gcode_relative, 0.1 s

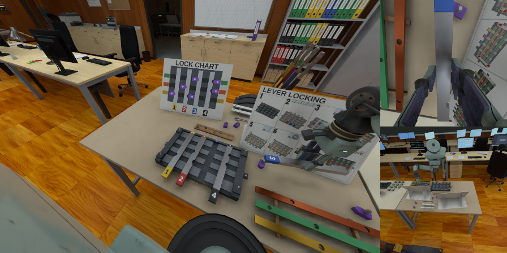R 630 -229 115, 1 0 -100, 97 25 0, 26. Base. Camera 231 37 512, 65 32 -68, 44 -90 0

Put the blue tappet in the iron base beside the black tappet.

G91 G1 X-7.9 Y26.4 Z0.7 A0.1 B-0.1 C6.2 S14.8
